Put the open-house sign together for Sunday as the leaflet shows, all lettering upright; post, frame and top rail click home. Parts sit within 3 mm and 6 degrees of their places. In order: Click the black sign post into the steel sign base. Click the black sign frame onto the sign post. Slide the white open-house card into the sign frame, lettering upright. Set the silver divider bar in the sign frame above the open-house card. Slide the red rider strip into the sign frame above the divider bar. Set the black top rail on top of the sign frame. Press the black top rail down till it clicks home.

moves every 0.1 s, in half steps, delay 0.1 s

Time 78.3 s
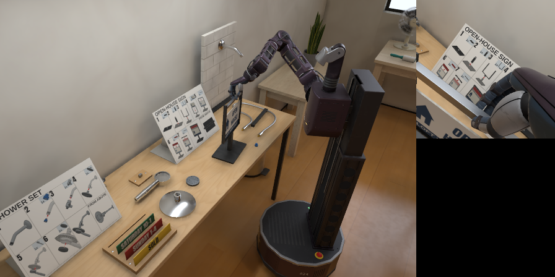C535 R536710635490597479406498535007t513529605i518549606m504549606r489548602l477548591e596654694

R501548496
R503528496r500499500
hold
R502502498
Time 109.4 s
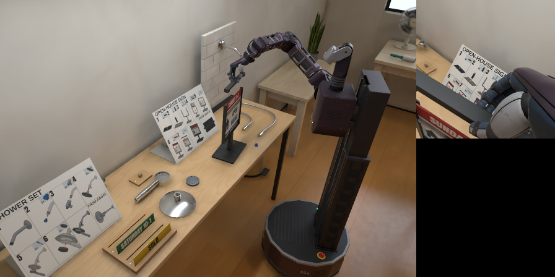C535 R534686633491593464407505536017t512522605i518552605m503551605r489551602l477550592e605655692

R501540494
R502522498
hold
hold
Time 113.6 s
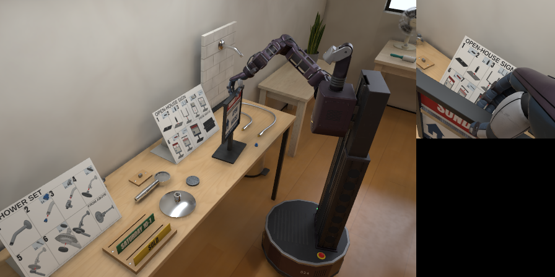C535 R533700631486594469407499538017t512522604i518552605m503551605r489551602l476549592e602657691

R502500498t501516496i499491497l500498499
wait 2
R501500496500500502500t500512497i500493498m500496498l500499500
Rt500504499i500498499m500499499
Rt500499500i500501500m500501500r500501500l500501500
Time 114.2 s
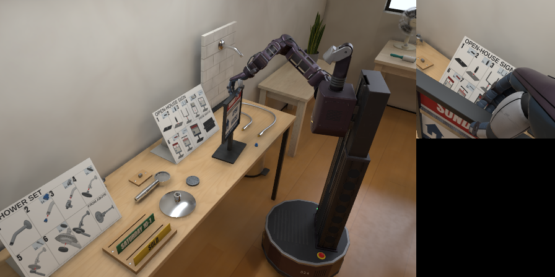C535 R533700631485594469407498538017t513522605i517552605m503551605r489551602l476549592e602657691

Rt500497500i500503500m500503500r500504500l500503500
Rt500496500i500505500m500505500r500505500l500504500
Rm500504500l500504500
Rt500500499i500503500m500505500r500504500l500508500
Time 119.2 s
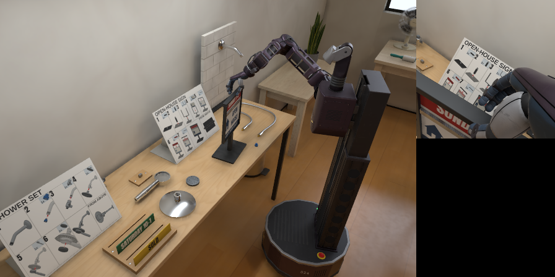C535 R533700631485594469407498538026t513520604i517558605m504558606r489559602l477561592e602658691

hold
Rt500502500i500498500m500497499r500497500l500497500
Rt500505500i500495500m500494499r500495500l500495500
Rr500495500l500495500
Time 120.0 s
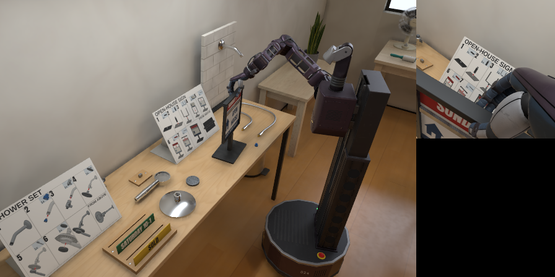C535 R533700631485594470407497538020t513521605i518554605m503553605r489551603l477552592e602658692

Rt503525491i500489496m501494498r501495498
Rl500499500
R500496498i499488496l501498499
R500492498t502523491
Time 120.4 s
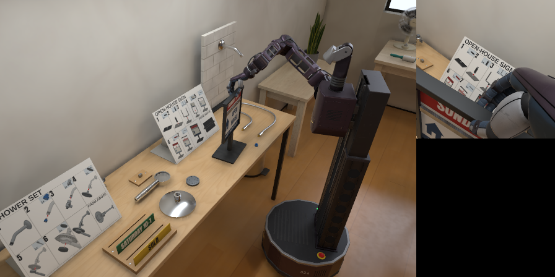C535 R533700631485594470407498537017t513523604i518553605m504553605r490551603l477551592e602658692

Rr500495498
Rl500499500
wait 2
R503498496
hold
R502498498
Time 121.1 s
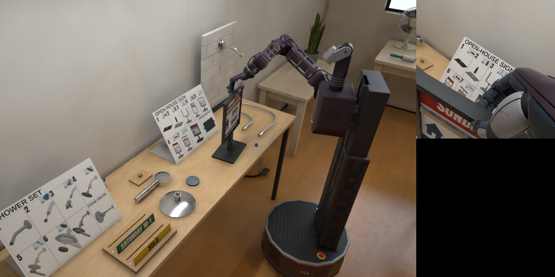C535 R533700631485594469407497537017t513523604i517553605m504553605r489551603l477551592e602658692

hold
Rt501518494i500492497m500496498r501496499
Rt500506498i500497499m500499499r500499500
Rt500499500i500501500m500501500r500501500l500501500
Rt500497500i500503500m500503500r500503500l500504500
Rt500496500i500505500m500505500r500505500
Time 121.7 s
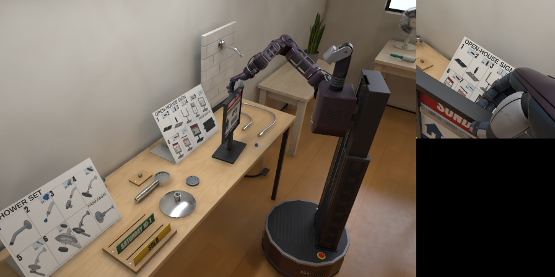C535 R533700631485594470407497537020t513521604i517554605m504553605r489552603l477551592e602658692

Rt500495500i500507500m500507500r500509500l500509500
Rt500497500i500504500l500509500
Rt500499500r500504499
R501498496t500498500i500503500m500503500r500504499l500506500
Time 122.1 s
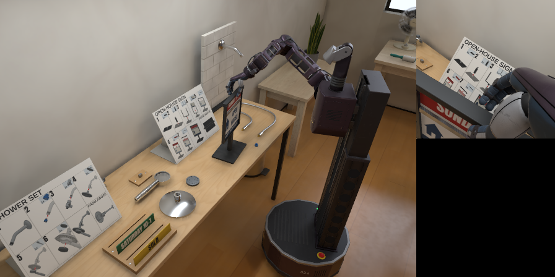C535 R533700631485594470407497538031t513517604i517560605m504560605r489561603l477561592e602658692

R501484496
R503470496t500496500i500505500m500504500r500504500l500505500
R511464495
R521464493t500498500
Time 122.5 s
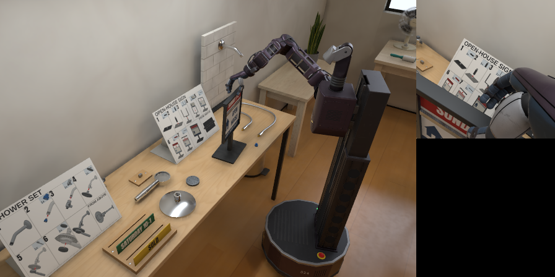C535 R534696631485594470407497538037t512514604i518564605m504564605r489565602l477567592e603656691

R545466484
R566464475e537458497
R574468474e547448492
R572468474e543456494
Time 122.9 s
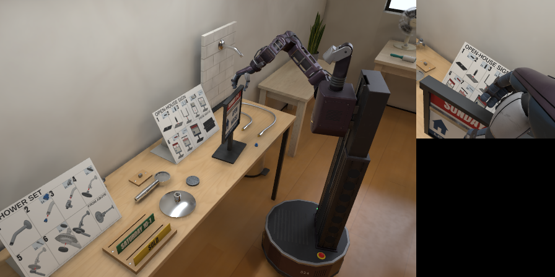C535 R544689628485594470407497538040t512513604i518566605m504565605r489565602l477568592e611648690

R555476479e535466493
R534486487e531470492
R517492492e519482495
hold
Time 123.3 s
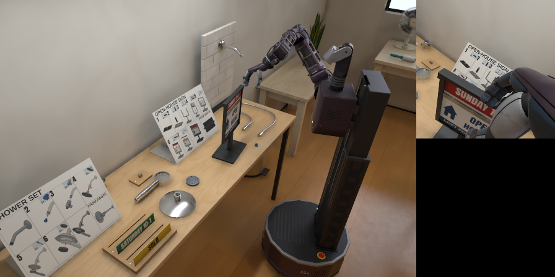C535 R555684625485594470407497538040t512513604i518566605m504565605r489565602l477568592e617642689

hold
hold
hold
hold
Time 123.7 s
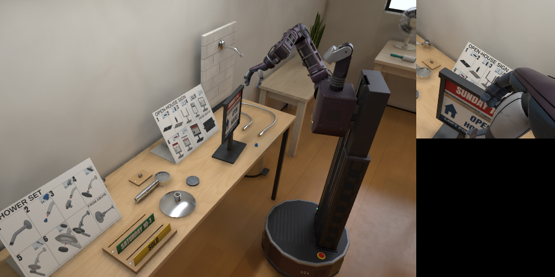C535 R555684625485594470407497538040t512513604i518566605m504565605r489565602l477568592e617642689

hold
hold
hold
hold
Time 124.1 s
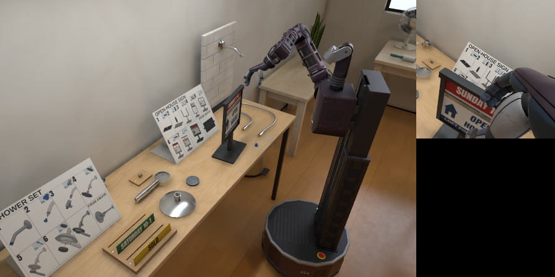C535 R555684625485594470407497538040t512513604i518566605m504565605r489565602l477568592e617642689

hold
hold
hold
hold
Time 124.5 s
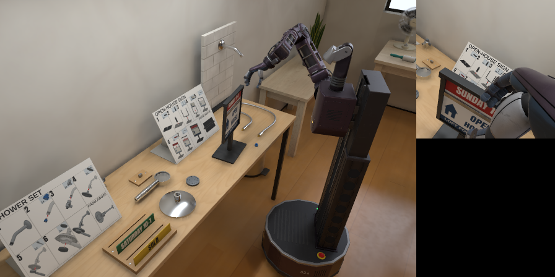C535 R555684625485594470407497538040t512513604i518566605m504565605r489565602l477568592e617642689

done
